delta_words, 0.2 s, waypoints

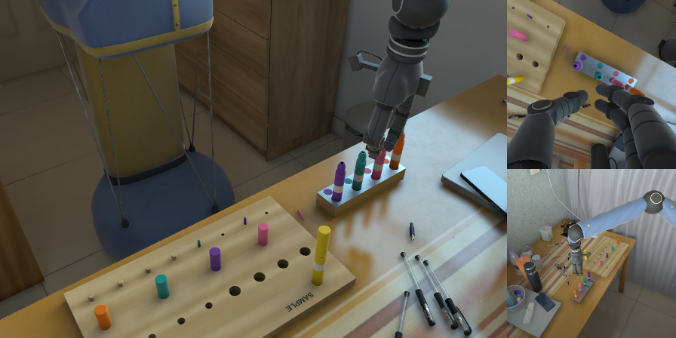R 229 521 704, -5 100 5, 53 -1 85, 12, tips 0 -18 177, 15 16 178, -15 16 178. Base. Camera 686, 0 64 77, 100 0 0

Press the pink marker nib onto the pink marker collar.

R left 7 down 5 near 8 tipnear 1 cw 9 open 1t500501500i500500500m500501500 B500500500
